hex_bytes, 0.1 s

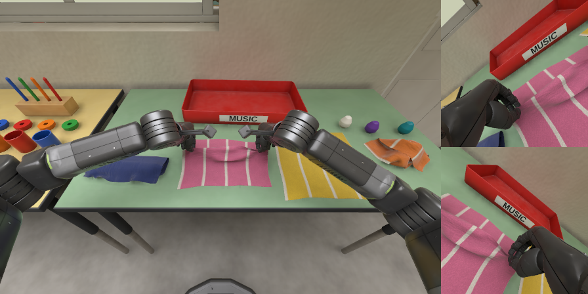R 133 443 398, -5 100 7, 0 -7 100, 0, tips 17 44 122, 21 57 124, 4 56 124, -12 54 122, -27 55 109. L -99 444 401, 6 100 7, -3 7 -100, 0, tips 16 -44 122, 22 -57 125, 4 -54 124, -12 -52 121, -27 -53 109. Base. Head 0 40. Camera 512, 0 74 68, 100 0 0

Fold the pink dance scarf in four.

8058217B17CB8017FDFF68008008008008008008008008008008008008008008008077DE7AD8357FE803FFF800800800800800800800800800800800800800800800800800800800800
